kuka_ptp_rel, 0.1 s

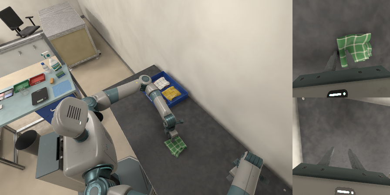R joints 99 39 -116 71 103 -73 -71, 725 -358 139, 0 0 -100, -98 -18 0, 59. L joints 77 23 -101 106 73 -74 91, 524 30 14, 1 -8 -100, 9 -99 8, 33. Torso joints 756. Base. Camera 308 -421 1150, 12 63 -77, 93 -35 -13

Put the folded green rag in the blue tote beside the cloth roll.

L: PTP_REL {A1 -0.07, A2 0.03, A3 0.08, A4 0.03, A5 -0.15, A6 0.20, A7 0.01}
L: GRIP(31.0)
